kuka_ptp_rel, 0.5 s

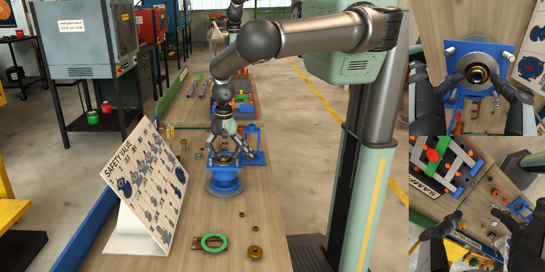R joints 14 125 -21 129 -65 24 -2, 325 -481 1132, 0 0 -100, -57 82 0, 54, tips 0 -37 145, 23 102 129, 0 35 146, -23 103 129. L joints 91 20 -113 105 -68 -5 -16, 455 71 917, 0 0 -100, 99 -17 0, 48, tips 0 35 144, 23 -97 134, 0 -30 146, -23 -97 134. Torso joints 826. Base. Camera 586 1059 1434, -6 -91 -40, -100 8 -4

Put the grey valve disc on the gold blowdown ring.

R: PTP_REL {A1 0.17, A2 0.06, A3 -0.06, A4 0.19, A5 0.00, A6 -0.02, A7 0.11}
R: GRIP(53.9)
L: PTP_REL {A1 3.97, A2 4.44, A3 1.92, A4 4.56, A5 -2.76, A6 2.79, A7 0.09}
L: GRIP(52.0)
L: SET_thumb({thumb_x 0.0, thumb_y 5.4, thumb_z 1.9})
L: SET_index({index_x 0.0, index_y -5.6, index_z -3.8})
L: SET_middle({middle_x 0.0, middle_y -11.8, middle_z 2.9})
L: SET_ring({ring_x 0.0, ring_y -6.8, ring_z -5.8})
